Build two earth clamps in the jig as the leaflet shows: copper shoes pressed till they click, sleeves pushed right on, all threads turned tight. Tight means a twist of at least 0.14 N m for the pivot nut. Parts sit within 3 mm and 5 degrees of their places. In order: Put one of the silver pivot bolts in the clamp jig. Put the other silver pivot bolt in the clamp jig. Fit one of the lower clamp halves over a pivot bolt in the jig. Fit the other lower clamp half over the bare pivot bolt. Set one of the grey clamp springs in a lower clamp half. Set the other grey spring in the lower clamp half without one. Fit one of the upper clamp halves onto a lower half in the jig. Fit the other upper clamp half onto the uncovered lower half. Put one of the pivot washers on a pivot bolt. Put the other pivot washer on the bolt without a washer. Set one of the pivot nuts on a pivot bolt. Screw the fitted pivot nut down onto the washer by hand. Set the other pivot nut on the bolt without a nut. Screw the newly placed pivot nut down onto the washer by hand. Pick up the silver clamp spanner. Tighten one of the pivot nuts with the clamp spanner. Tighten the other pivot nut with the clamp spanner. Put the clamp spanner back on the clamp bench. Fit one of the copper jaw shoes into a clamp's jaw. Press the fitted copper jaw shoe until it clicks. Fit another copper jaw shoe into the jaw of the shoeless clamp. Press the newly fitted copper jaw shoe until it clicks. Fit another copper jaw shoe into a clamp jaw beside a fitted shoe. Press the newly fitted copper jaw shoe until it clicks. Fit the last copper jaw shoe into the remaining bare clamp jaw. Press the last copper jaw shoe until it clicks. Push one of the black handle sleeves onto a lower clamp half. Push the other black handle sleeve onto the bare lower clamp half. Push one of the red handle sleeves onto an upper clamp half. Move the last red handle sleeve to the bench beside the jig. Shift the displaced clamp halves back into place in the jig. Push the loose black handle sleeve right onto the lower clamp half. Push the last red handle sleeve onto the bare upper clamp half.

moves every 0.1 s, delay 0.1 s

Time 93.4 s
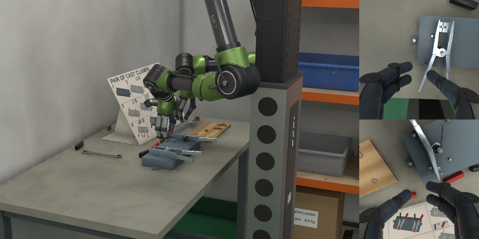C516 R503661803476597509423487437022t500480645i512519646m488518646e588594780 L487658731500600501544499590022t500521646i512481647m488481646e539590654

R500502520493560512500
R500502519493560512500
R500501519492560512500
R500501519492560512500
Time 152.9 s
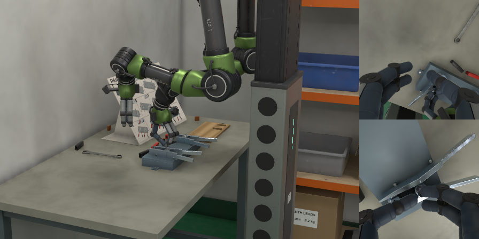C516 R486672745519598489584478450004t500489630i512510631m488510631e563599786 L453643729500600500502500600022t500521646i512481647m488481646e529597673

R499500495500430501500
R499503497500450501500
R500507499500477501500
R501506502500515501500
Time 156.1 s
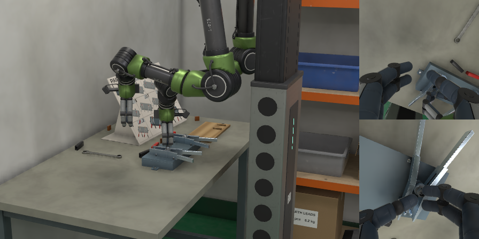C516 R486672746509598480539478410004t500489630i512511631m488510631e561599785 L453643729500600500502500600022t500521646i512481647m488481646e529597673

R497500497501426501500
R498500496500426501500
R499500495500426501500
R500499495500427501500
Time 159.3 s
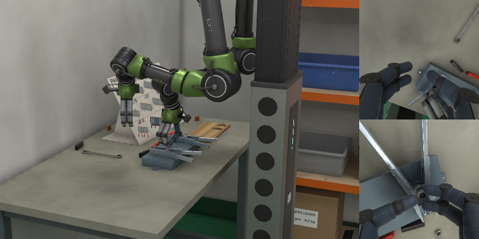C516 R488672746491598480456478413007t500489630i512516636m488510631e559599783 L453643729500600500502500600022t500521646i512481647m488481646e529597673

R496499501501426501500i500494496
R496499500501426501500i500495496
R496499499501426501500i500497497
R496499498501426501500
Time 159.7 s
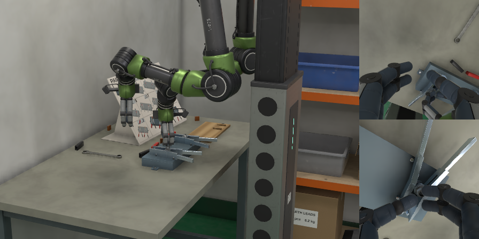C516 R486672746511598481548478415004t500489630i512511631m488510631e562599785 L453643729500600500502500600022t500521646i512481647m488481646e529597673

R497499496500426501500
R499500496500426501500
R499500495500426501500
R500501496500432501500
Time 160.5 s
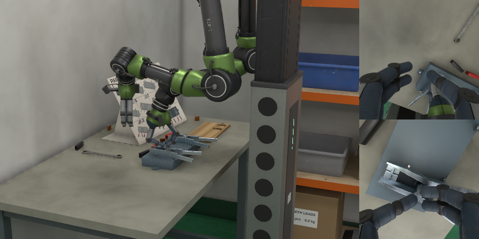C516 R485673744521598504596479519004t500489630i512510630m488510631e564598786 L453643729500600500502500600022t500521646i512481647m488481646e529597673

R502502506500566500500
R502502506500573501500
R503501506500575501500i500503503
R504501505501576501500
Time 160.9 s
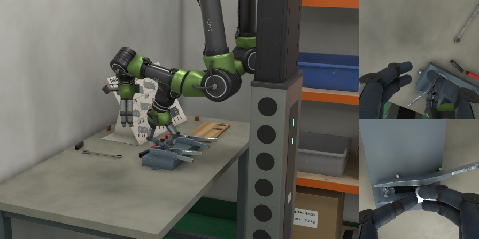C516 R486673745519598488584478451002t500489630i512507628m488510631e563599786 L453643729500600500502500600022t500521646i512481647m488481646e529597673

R506501504501576500500i500504504
R506501503501575499500i500505505
R507501503501575499500
R507501501501575499500i500506505
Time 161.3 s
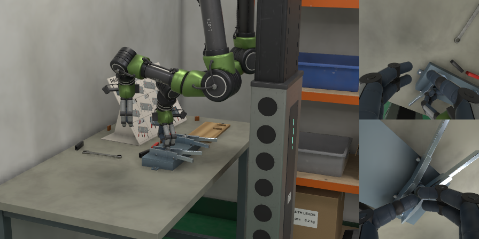C516 R487673746503597478516478404002t500489630i512508628m488510631e561599784 L453643729500600500502500600022t500521646i512481647m488481646e529597673

R507502500501575499500i500506506
R506502499501570499500i500507506
R505502500502548499500
R504502501502525499500i500507506
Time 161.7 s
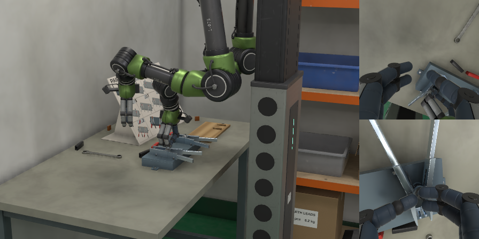C516 R488673746486597483439478424003t500489630i512508629m488510631e559599783 L453643729500600500502500600022t500521646i512481647m488481646e529597673

R502502501501509499500i500507506
hold
Ri500507506
hold
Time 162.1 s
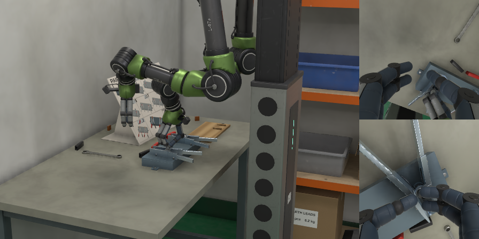C516 R489673746485598485429479433003t500489630i512510630m488510631e559599783 L453643729500600500502500600022t500521646i512481647m488481646e529597673

R501500500i500507506
R501496500
R500495501501485500500
R498497502501462500500i500505504
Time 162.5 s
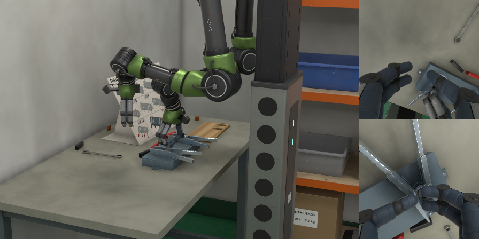C516 R489672746485598485432479430006t500489630i512514634m488510631e559599783 L453643729500600500502500600022t500521646i512481647m488481646e529597673

R496498502501441500500i500501501
R495499502500431500500i500496497
R496499502500427500500i500494496
R496499501501426500500i500495496
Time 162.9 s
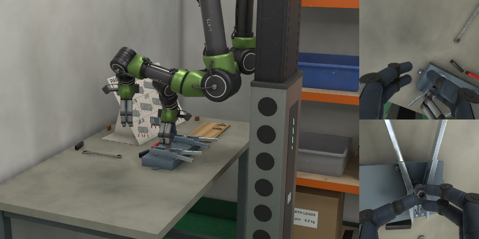C516 R487672746497598478486478403006t500489630i512514634m488510631e560599784 L452643729500600500502500600022t500521646i512481647m488481646e529597673

R496499499501426501500
R496499498501426501500
R497500497500426501500
R498500496500426501500
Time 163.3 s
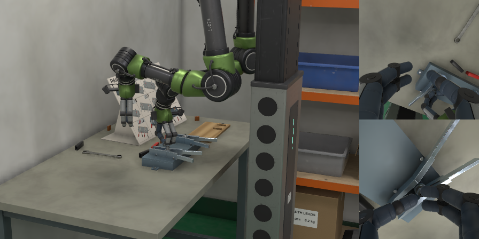C516 R486672746515598484565478427004t500489630i512510631m488510631e563599785 L453643729500600500502500600022t500521646i512481647m488481646e529597673

R499500495500426501500
R500499495500426501500
R500502496500441501500
R500506498500465502500
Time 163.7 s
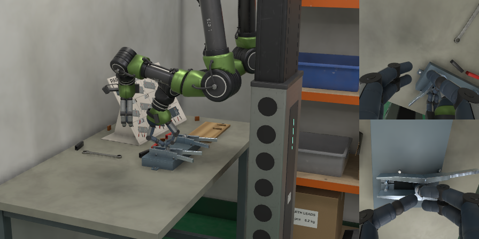C516 R486672744522598501598478503004t500489630i512510631m488510631e565598786 L453643729500600500502500600022t500521646i512481647m488481646e529597673

R500507501500501501500
R501505504500535500500
R502503505500559500500
R502502506500570500500
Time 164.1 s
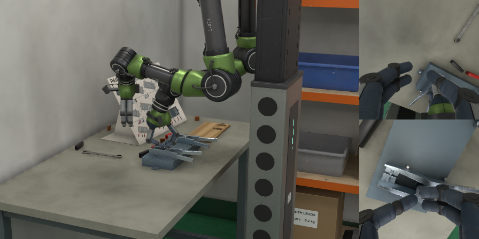C516 R485673744521598500598479499003t500489630i512509629m488510631e564598786 L453643729500600500502500600022t500521646i512481647m488481646e529597673

R503501506500574501500i500502503
R503501506501575501500i500503503
R505501505501576500500i500504504
R505501504501576500500
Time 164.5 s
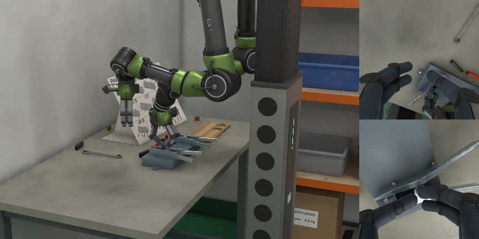C516 R486673745514598483564478426002t500489630i512507628m488510631e562599785 L453643729500600500502500600022t500521646i512481647m488481646e529597673

R507502503501576500500i500505505
R507502502501576499500i500506505
R507502501501575499500
R507502500501575499500i500507506
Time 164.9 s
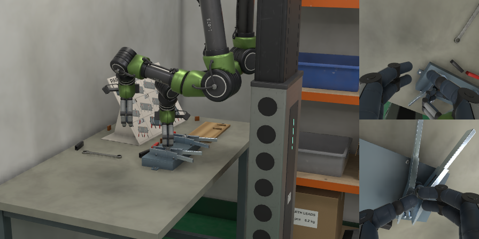C516 R487673746496597478484477404003t500489630i512508628m488510631e560599784 L453643729500600500502500600022t500521646i512481647m488481646e529597673

R506502500502560499500i500507506
R504502501502537498500
Ri500507507
hold
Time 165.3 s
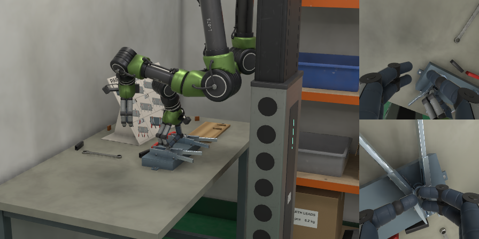C516 R489673746485598485431479431003t500489630i512509629m488510631e559599783 L453643729500600500502500600022t500521646i512481647m488481646e529597673

R501502501i500507507
hold
hold
R501499500i500507506
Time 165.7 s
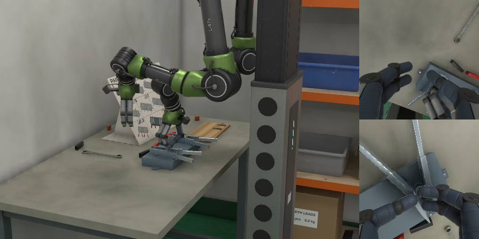C516 R489673746485598485429479433004t500489630i512510630m488510631e559599783 L453643729500600500502500600022t500521646i512481647m488481646e529597673

R501496501501496500500
R499496501501476501500i500507506
R497497502500453501500
R495498503500436501500i500500499
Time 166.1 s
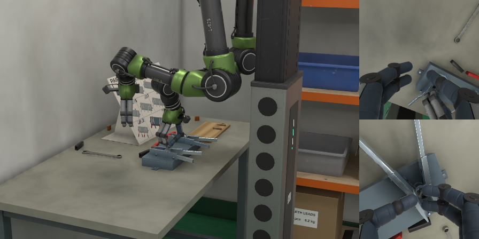C516 R488672746487598483440479423006t500489630i512515636m488510631e559599783 L453643729500600500502500600022t500521646i512481647m488481646e529597673

R495499503501429500500i500496496
R496499501501427500500i500495496
R496499500501426501500i500496497
R496499498501426501500i500497498
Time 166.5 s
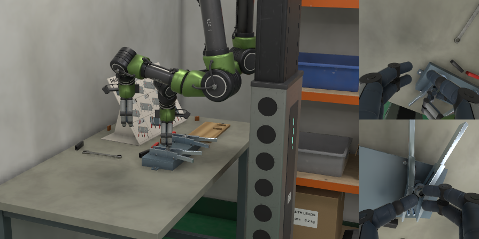C516 R487672746504598478516478404005t500489630i512512632m488510631e561599784 L453643729500600500502500600022t500521646i512481647m488481646e529597673

R497500498501426501500
R498500496501426501500
R499500496500426501500
R499499495500426501500
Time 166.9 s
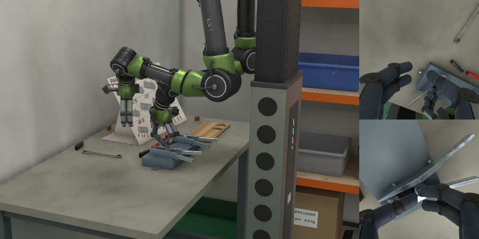C516 R486672745519598489584478450004t500489630i512510631m488510631e563599786 L453643729500600500502500600022t500521646i512481647m488481646e529597673

R499500496500430501500
R499503497500451501500
R499507499500478501500
R501506502500515501500
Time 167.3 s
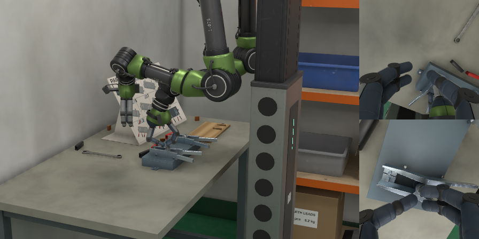C516 R485673744521598505596479520004t500489630i512510631m488510631e565598786 L453643729500600500502500600022t500521646i512481647m488481646e529597673

R502504504500545500500
R503502506499564500500i500501501
R502502506500573500500i500502502
R503502506501575501500
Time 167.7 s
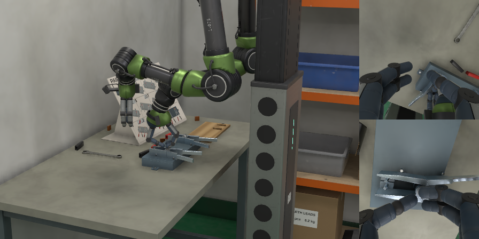C516 R486673745521598493593478472002t500489630i512507628m488510631e564598786 L453643729500600500502500600022t500521646i512481647m488481646e529597673

R504501506501576501500i500504504
R505501505501576500500i500505504
R506501504501575500500
R507502502501575499500i500506505
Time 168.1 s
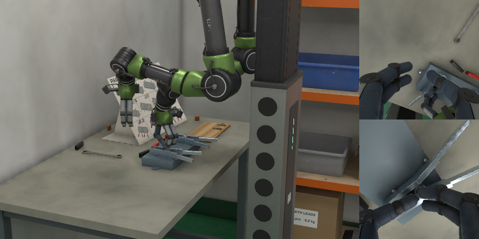C516 R487673746506597478528478407003t500489630i512508628m488510631e561599784 L453643729500600500502500600022t500521646i512481647m488481646e529597673

R507502501501575499500i500506505
R507501500501576499500
R507501500502571499500i500507506
R506502500502551499500i500507506
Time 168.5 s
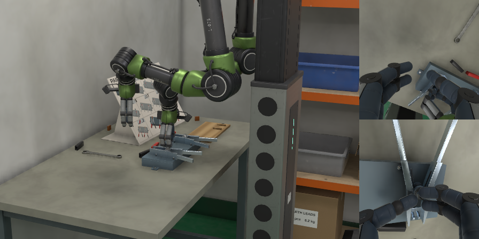C516 R488673745488597481447477418003t500489630i512509629m488510631e559599783 L453643729500600500502500600022t500521646i512481647m488481646e529597673

R504502501
R502502501501510499500i500506506
Ri500506506
hold
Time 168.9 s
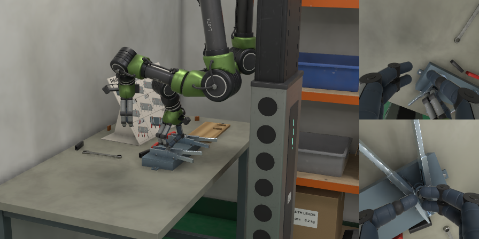C516 R489673746485598485430479432004t500489630i512510630m488510631e559599783 L453643729500600500502500600022t500521646i512481647m488481646e529597673

Ri500506506
hold
R501501501
R501497501
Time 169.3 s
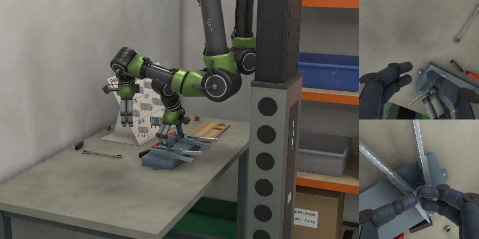C516 R489673746485598485430479432004t500489630i512510630m488510631e559599783 L453643729500600500502500600022t500521646i512481647m488481646e529597673

R500495501501488500500
R498496502501465500500
R496498502501443500500i500503503
R495499502500431500500i500497498
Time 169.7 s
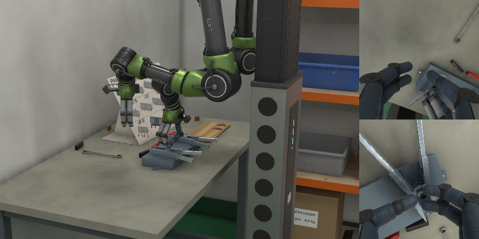C516 R488672746489598482447479418006t500489630i512515636m488510631e559599783 L453643729500600500502500600022t500521646i512481647m488481646e529597673

R496499502500427500500i500495496
R496499501501426501500i500495495
R496499500501426501500
R496500498501426501500
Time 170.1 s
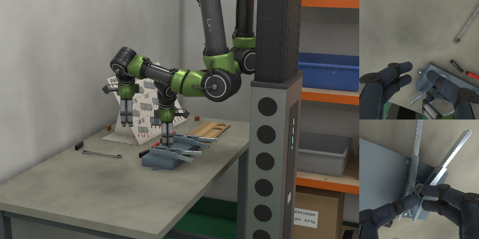C516 R487672746506598479526478406004t500489630i512511632m488510631e561599785 L453643729500600500502500600022t500521646i512481647m488481646e529597673

R497500497501426501500
R498500496500426501500
R499499495500426501500
R499499495500427501500
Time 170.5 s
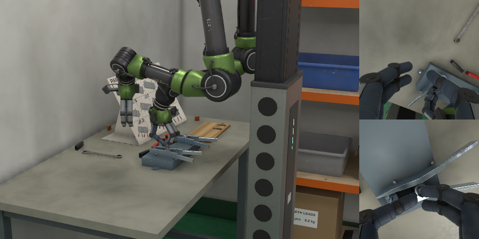C516 R486672745521598493593478470004t500489630i512510631m488510631e564598786 L453643729500600500502500600022t500521646i512481647m488481646e529597673

R500501496500440501500
R500506498500463501500
R500507501500496501500
R501506503500531500500
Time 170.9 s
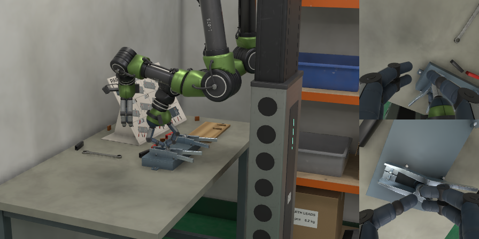C516 R485673744521598505596479520004t500489630i512510631m488510631e565598786 L453643729500600500502500600022t500521646i512481647m488481646e529597673

R502503505500556500500
R502502506500570500500
R503501506500574501500
R503501506501576501500
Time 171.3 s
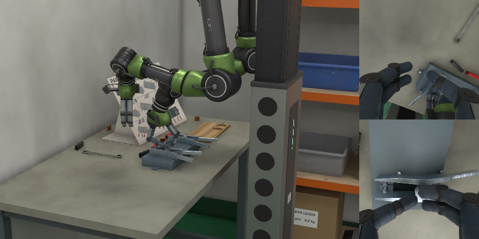C516 R486673745520598491590478462003t500489630i512508628m488510631e563599786 L453643729500600500502500600022t500521646i512481647m488481646e529597673

R505501505501576500500i500503504
R505501504501576500500i500504504
R506501503501575500500
R507502502501575500500i500505505
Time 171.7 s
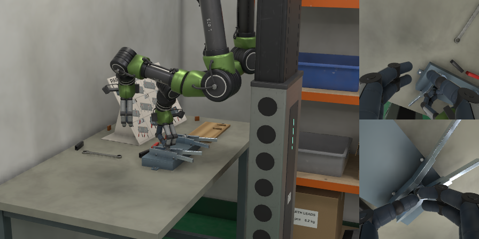C516 R487673746506597478528478407003t500489630i512508628m488510631e561599784 L453643729500600500502500600022t500521646i512481647m488481646e529597673

R507502501501575499500
R507502500501575499500i500506506
R506502500502562498500i500507506
R505502501502539498500
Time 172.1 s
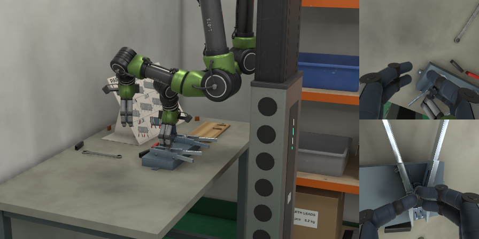C516 R488673745488597481447477418003t500489630i512508629m488510631e559599783 L453643729500600500502500600022t500521646i512481647m488481646e529597673

R503502501501518499500i500507506
Ri500507506
hold
Ri500507506
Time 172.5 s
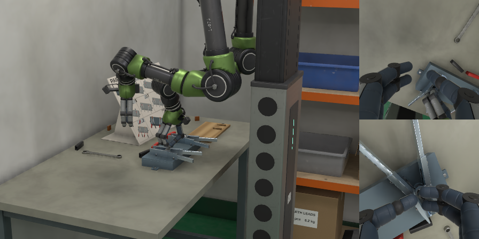C516 R489673746485598485429478433003t500489630i512509630m488510631e559599783 L453643729500600500502500600022t500521646i512481647m488481646e529597673

Ri500507506
hold
R501499500i500507506
R500495501501497500500
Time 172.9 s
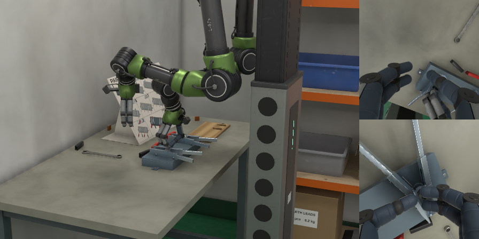C516 R489673746485598485429478433004t500489630i512510630m488510631e559599783 L453643729500600500502500600022t500521646i512481647m488481646e529597673

R499495501501476500500
R497497502501453500500
R496499503501436500500i500498498
R496499503501429500500i500495496
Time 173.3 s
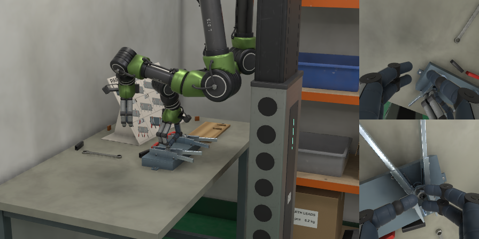C516 R488672746490598481455478413007t500489630i512516636m488510631e559599783 L452643729500600500502500600022t500521646i512481647m488481646e529597673

R496499501501426500500i500494496
R496499500501426501500i500496497
R496499498501426501500
R496500498500426501500
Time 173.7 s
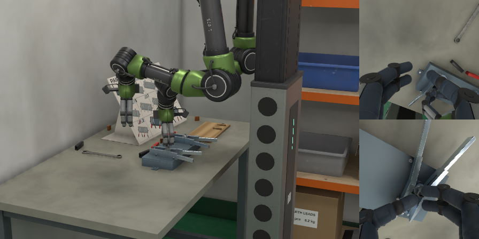C516 R486672746510598481546478414004t500489630i512510631m488510631e562599785 L453643729500600500502500600022t500521646i512481647m488481646e529597673

R497500497500426501500
R498500496500426501500
R499499495500426501500
R500500495500430501500
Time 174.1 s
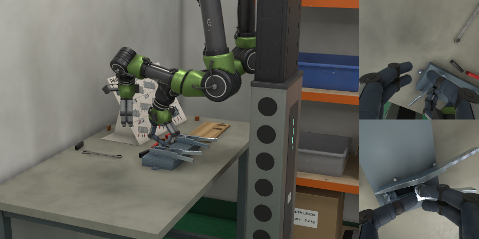C516 R486672745521598493593478470004t500489630i512510631m488510631e564598786 L453643729500600500502500600022t500521646i512481647m488481646e529597673

R500504497500451502500
R500508499500478502500
R501508502500515501500
R501505505500545500500
